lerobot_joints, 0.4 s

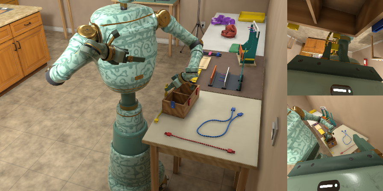R joints 63 54 -31 99 -78 100 -77, 413 -195 568, -7 93 -37, 100 8 0, 110. L joints 22 50 -55 113 127 -114 -66, 180 191 152, -63 -32 -70, 44 -90 1, 24. Torso joints 528. Base. Camera 1370 -780 1068, -71 47 -53, 57 82 -3
{"right_j1.pos": 63.0, "right_j2.pos": 54.1, "right_j3.pos": -30.8, "right_j4.pos": 98.7, "right_j5.pos": -78.2, "right_j6.pos": 100.2, "right_j7.pos": -77.0, "right_grip.pos": 100, "left_j1.pos": 21.9, "left_j2.pos": 50.5, "left_j3.pos": -54.5, "left_j4.pos": 113.4, "left_j5.pos": 127.2, "left_j6.pos": -114.2, "left_j7.pos": -65.9, "left_grip.pos": 21, "t1.pos": 528.0, "forward.pos": 0.0, "left.pos": 0.0, "turn_left.pos": 0.0}

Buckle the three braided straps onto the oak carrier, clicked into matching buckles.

{"right_j1.pos": 63.0, "right_j2.pos": 54.1, "right_j3.pos": -30.8, "right_j4.pos": 98.7, "right_j5.pos": -78.2, "right_j6.pos": 100.2, "right_j7.pos": -77.0, "right_grip.pos": 100, "left_j1.pos": 21.0, "left_j2.pos": 50.2, "left_j3.pos": -54.2, "left_j4.pos": 112.3, "left_j5.pos": 126.2, "left_j6.pos": -113.6, "left_j7.pos": -67.0, "left_grip.pos": 0, "t1.pos": 528.0, "forward.pos": 0.0, "left.pos": -0.1, "turn_left.pos": 0.0}
